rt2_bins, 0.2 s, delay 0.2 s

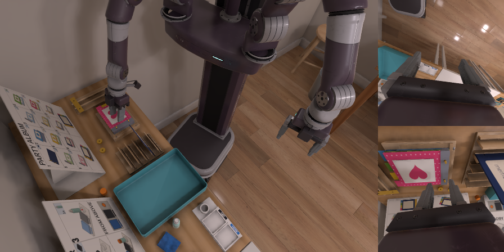R 473 -193 909, 26 -1 -97, 13 99 3, 39. L 302 453 1110, 0 0 -100, 0 100 0, 94. Base. Camera 828 361 1765, -48 -27 -83, -56 82 6

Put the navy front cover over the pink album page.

0 128 124 134 133 116 151 150 128 128 128 128 128 128 0 128 128 128
